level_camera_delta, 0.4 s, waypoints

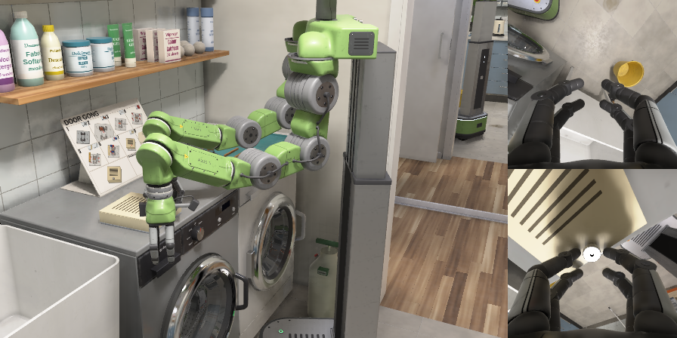R -275 661 1495, 3 100 -6, 86 0 51, 32, tips 19 -24 147, 18 24 147, -18 24 147, -18 -23 147. L -217 624 1126, 2 100 -9, 14 -9 -99, 25, tips 18 20 146, 18 -20 147, -18 -20 146, -18 20 146. Base. Camera 1573, 0 34 94, 100 0 0

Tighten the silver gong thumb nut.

R508500513500391500501t500500500i500500500m500500500r500500500 L500500500500500500499i500500500m500500500r500500500 B500500500
